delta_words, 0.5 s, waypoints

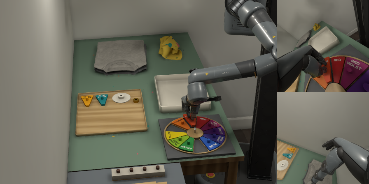R -92 700 2014, 0 100 0, -98 0 18, 96, tips 17 -13 122, 29 106 123, 6 107 125, -18 107 121. L 195 1134 1637, 0 100 7, 18 7 -98, 3, tips 16 -37 123, 24 -56 125, 6 -57 124, -13 -42 57. Base. Camera 1189, -2 52 85, 100 3 0

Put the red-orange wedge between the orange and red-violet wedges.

R right 0 L right 1 down 15 near 1 cw 1 tipright 1 close 3t501486495i499508497m500507497r500501501 B500500500
